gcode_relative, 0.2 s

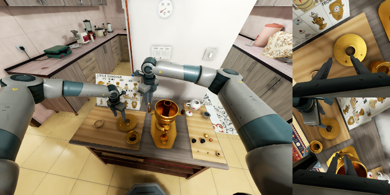R 599 -37 1039, 0 0 -100, 73 -68 0, 23. L 612 185 872, 0 0 -100, -51 -86 0, 74. Camera 140 -3 1516, 73 -3 -68, -4 -100 0

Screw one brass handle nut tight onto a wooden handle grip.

T1 G91 G1 X-2.6 Y-3.1 Z-3.0 A0.0 B0.0 C0.0 S0.0
